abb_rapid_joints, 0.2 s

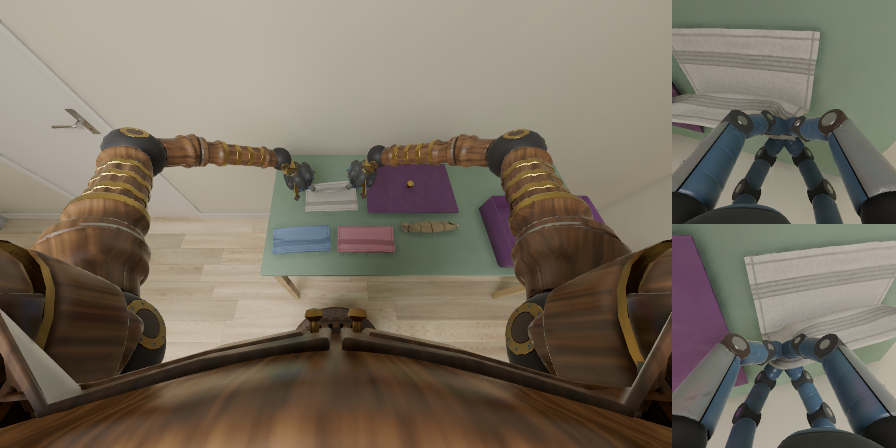R joints 28 76 -122 76 72 -35 19, 790 -87 905, 29 25 -93, 67 64 38, 4, tips 0 -13 176, 10 -4 174, -1 11 174, -13 2 176. L joints 32 78 -125 79 73 -32 18, 780 135 904, 29 -25 -93, -68 62 -38, 4, tips 0 13 175, 10 3 173, -2 -11 174, -12 -2 175. Torso joints 561. Base. Head 0 62. Camera 104 0 1786, 46 0 -89, 0 -100 0
T_ROB_R: MoveAbsJ [27.9,75.7,-122.1,76.2,72.0,-34.6,18.8], vmax, fine, tool0;
T_ROB_R: g_MoveTo 4.0;
T_ROB_R: Set_thumb [0.0,-12.9,175.6];
T_ROB_R: Set_index [10.4,-3.6,173.8];
T_ROB_R: Set_middle [-1.4,10.7,174.3];
T_ROB_R: Set_ring [-12.6,2.0,175.8];
T_ROB_L: MoveAbsJ [32.3,77.8,-125.5,79.3,73.1,-31.7,18.1], vmax, fine, tool0;
T_ROB_L: g_MoveTo 4.4;
T_ROB_L: Set_thumb [0.0,12.5,175.1];
T_ROB_L: Set_index [10.3,2.8,173.3];
T_ROB_L: Set_middle [-2.0,-11.5,174.4];
T_ROB_L: Set_ring [-12.4,-1.9,174.6];
Set_torso [561.1];
Set_base [0.0,0.0,0.0];
Set_head [0.0,62.1];

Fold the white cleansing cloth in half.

T_ROB_R: MoveAbsJ [28.7,75.7,-123.6,78.8,65.2,-33.2,25.5], vmax, fine, tool0;
T_ROB_R: g_MoveTo 0.0;
T_ROB_R: Set_thumb [0.0,0.0,167.1];
T_ROB_R: Set_index [-8.4,0.1,160.9];
T_ROB_R: Set_middle [0.1,-8.6,161.0];
T_ROB_R: Set_ring [9.0,-0.1,160.8];
T_ROB_L: MoveAbsJ [33.6,76.8,-125.8,81.7,65.0,-31.3,24.8], vmax, fine, tool0;
T_ROB_L: g_MoveTo 0.0;
T_ROB_L: Set_thumb [0.0,-0.3,167.0];
T_ROB_L: Set_index [-7.1,0.5,161.5];
T_ROB_L: Set_middle [-0.1,7.5,161.8];
T_ROB_L: Set_ring [7.6,0.1,162.2];
Set_torso [560.1];
Set_base [0.0,0.1,0.0];
Set_head [0.1,62.1];
